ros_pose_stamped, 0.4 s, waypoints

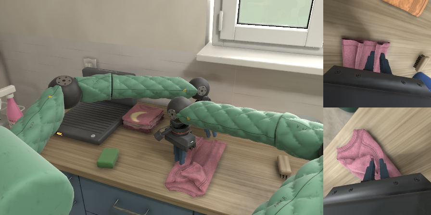R 703 -61 61, 1 0 -100, 40 92 0, 14. L 919 -119 57, 1 -31 -95, 0 -95 31, 16. Camera -114 -372 744, 80 37 -47, 41 -91 -2
right_pose: {position: {x: 0.7029, y: -0.0608, z: 0.0615}, orientation: {x: 0.206, y: 0.979, z: 0.001, w: 0.003}}
right_gripper: {position: 0.0142}
left_pose: {position: {x: 0.9192, y: -0.1187, z: 0.0569}, orientation: {x: 0.988, y: -0.001, z: 0.004, w: 0.156}}
left_gripper: {position: 0.0160}

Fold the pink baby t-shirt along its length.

right_pose: {position: {x: 0.7036, y: -0.0603, z: 0.0708}, orientation: {x: 0.206, y: 0.979, z: 0.000, w: 0.003}}
left_pose: {position: {x: 0.9201, y: -0.1182, z: 0.0649}, orientation: {x: 0.988, y: -0.001, z: 0.003, w: 0.156}}
